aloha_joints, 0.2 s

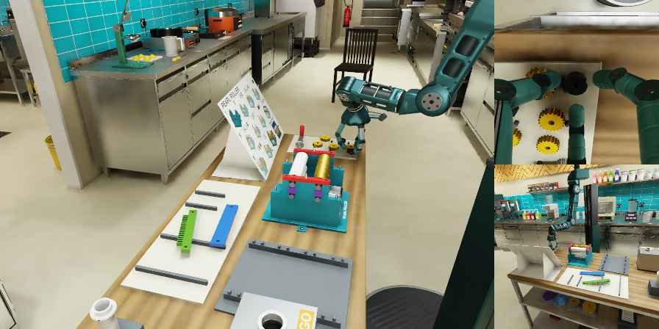R joints -27 10 85 -40 -98 -87, 418 95 43, -1 0 -100, -34 94 0, 40, tips 0 -28 153, 24 14 153, -25 14 152. Torso joints 824. Base. Camera -515 922 603, 81 -35 -47, -41 -91 -3
[-0.474, 0.166, 1.483, -0.699, -1.718, -1.526, 0.27, 0.000, -0.028, 0.153, 0.024, 0.014, 0.153, -0.025, 0.014, 0.152, 0.824, 0.000, 0.000, 0.000]

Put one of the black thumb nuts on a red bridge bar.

[-0.474, 0.168, 1.423, -0.694, -1.671, -1.487, 0.27, 0.000, -0.028, 0.153, 0.024, 0.014, 0.153, -0.025, 0.014, 0.152, 0.824, 0.000, 0.000, 0.000]
